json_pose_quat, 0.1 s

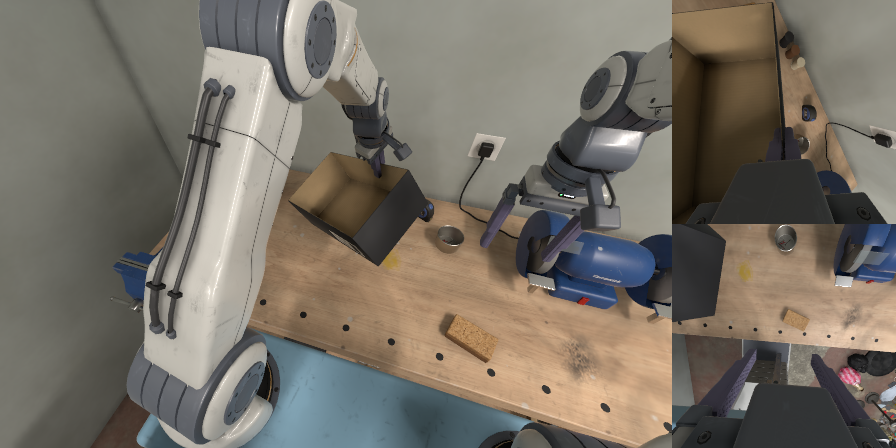R 587 -164 391, 0 0 -100, 0 -100 0, 80. L 820 95 298, 38 -12 -92, 83 -41 39, 3. Camera 234 23 765, 63 20 -75, 30 -95 0
{"right": {"position": [0.587, -0.164, 0.391], "rotation": [0.000, 1.000, -0.001, 0.000], "gripper": 0.080}, "left": {"position": [0.820, 0.095, 0.298], "rotation": [0.153, 0.828, 0.523, 0.130], "gripper": 0.003}}

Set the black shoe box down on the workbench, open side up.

{"right": {"position": [0.586, -0.164, 0.391]}, "left": {"position": [0.812, 0.156, 0.261], "rotation": [0.070, 0.825, 0.539, 0.155], "gripper": 0.001}}
